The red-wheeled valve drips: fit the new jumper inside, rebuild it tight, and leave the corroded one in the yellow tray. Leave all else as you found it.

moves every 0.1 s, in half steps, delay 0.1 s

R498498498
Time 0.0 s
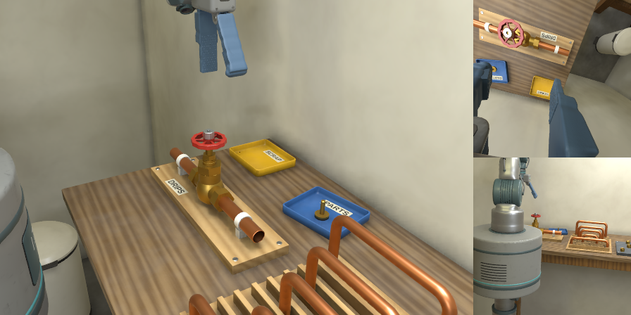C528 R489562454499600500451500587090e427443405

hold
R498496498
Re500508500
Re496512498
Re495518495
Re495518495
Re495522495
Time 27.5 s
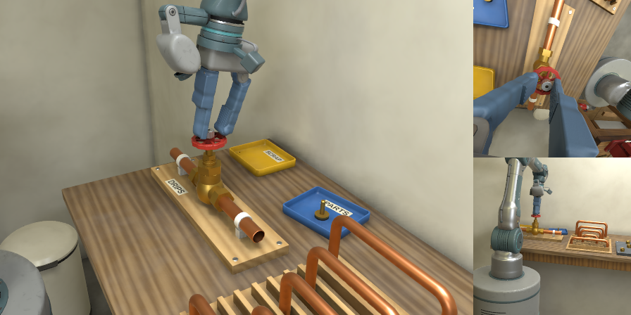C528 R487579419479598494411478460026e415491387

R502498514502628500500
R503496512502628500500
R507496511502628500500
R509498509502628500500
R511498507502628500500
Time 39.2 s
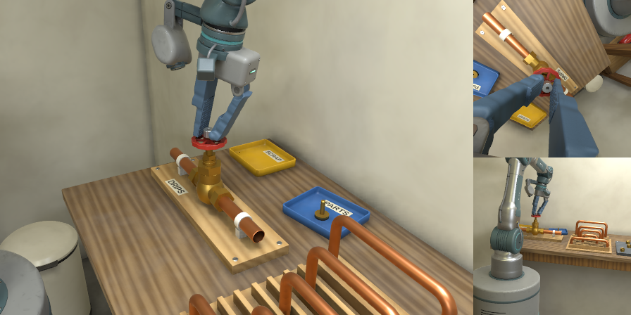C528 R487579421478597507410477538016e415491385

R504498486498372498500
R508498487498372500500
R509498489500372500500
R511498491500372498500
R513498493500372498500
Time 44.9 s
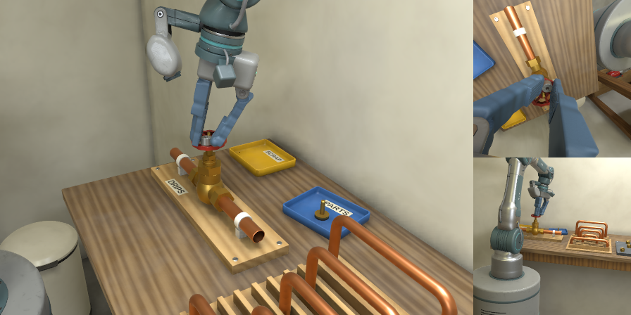C528 R486580416477597503403477512016e414490385

R477494439498544498500
R473522418498564498500
R474546416498572498500
R477566423500574498500
R482578433500570500500
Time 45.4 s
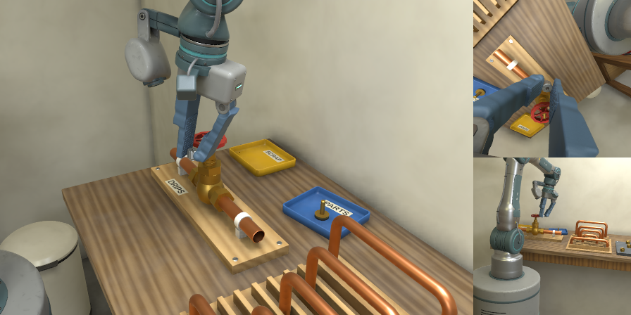C528 R482581401482598511416479550016e404488379

R484588448502562502500
R489594460502550502500
R493594475500532500500
R494588485500518500500
R495568493
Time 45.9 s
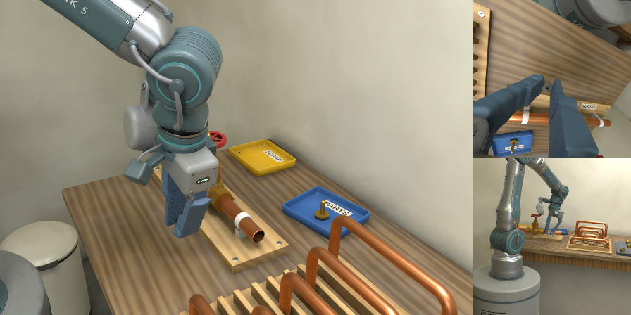C528 R479604389488597520449477583016e407489377

R496548498
R498528500
R498518502
R500508502
R500508502
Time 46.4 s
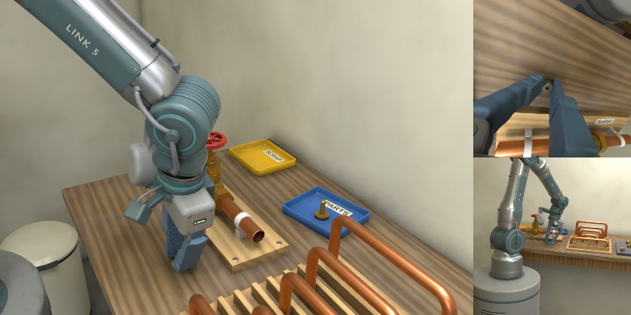C528 R478615388489597520452477585016e413490376

R500508502500500500500
hold
hold
R500506502500500500510
hold
hold
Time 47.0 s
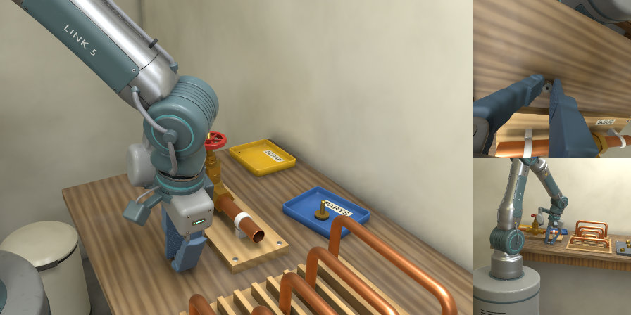C528 R478615388489597520452477585016e413490376

R500504502
hold
hold
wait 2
R500490500
R500470504500500496540
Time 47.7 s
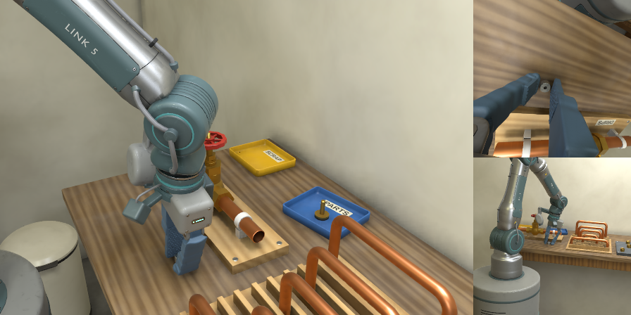C528 R478615388489598519452478585023e413490376

R499436506497502477540
R497406510491504455540
R498392518488506434527
R502394530488506426500
R510394550495506439500
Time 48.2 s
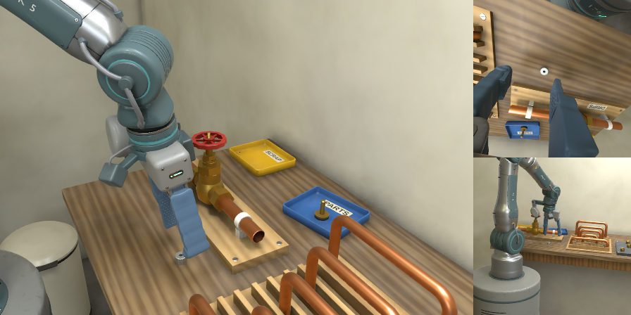C528 R478602389510598516451491587067e386487377

R514392570504502464500
R520404589509498509500
R521422599508496549500
R526448608502494573500
R524468607497494574500
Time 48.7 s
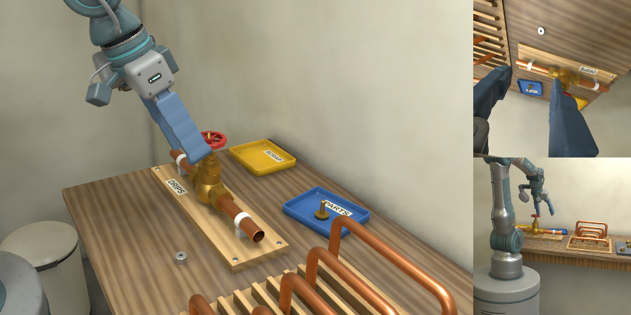C528 R482575408531594514453502588067e375488372

R516490586498496552500
R507504559499498526500
R499508530501498510500
R498504516
R501502506
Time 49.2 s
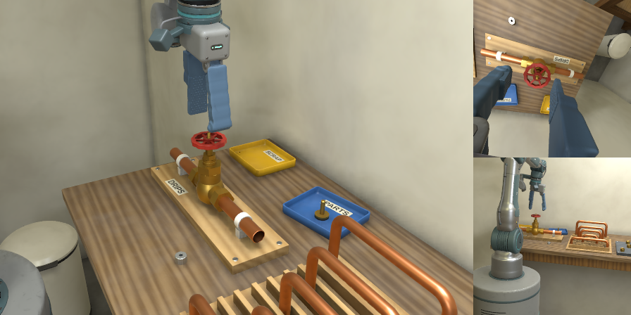C528 R485572427494599512452487587067e403488382

hold
R500500500
hold
hold
hold
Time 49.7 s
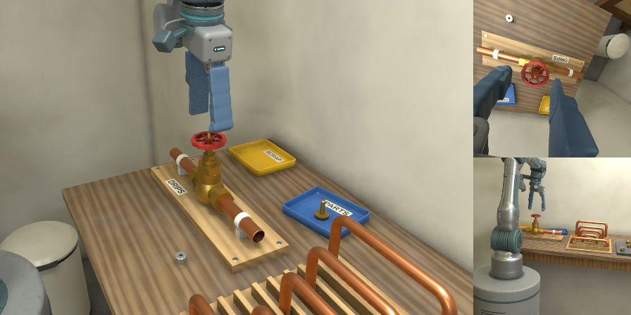C528 R486573428494599512452486587067e404488383

R498514498
R498530498500502500500
R498538500
R500534500
R500526496
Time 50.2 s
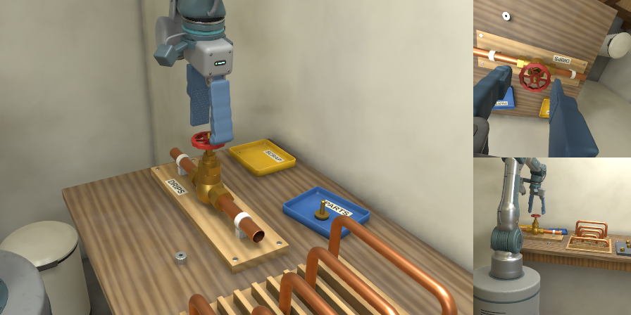C528 R486579428493599512453486587067e405489383

R501516492
hold
hold
hold
R500500498500500500485
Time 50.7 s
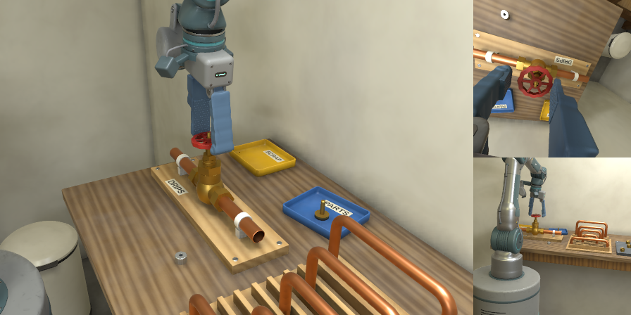C528 R486582427493599513453486587067e407489384

hold
hold
hold
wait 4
R498488496
R498476496
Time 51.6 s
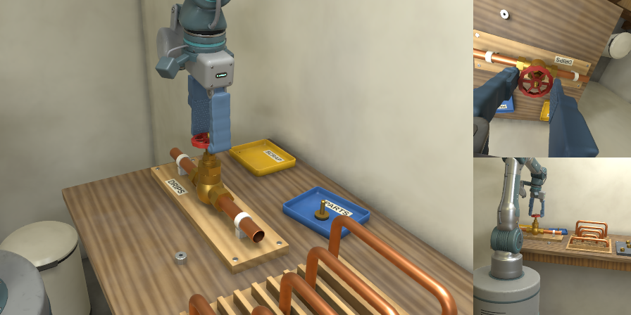C528 R486582427493599513453486587056e407489384

R499464494
R493458491
R470456478
R446466461
R429500449500498500500
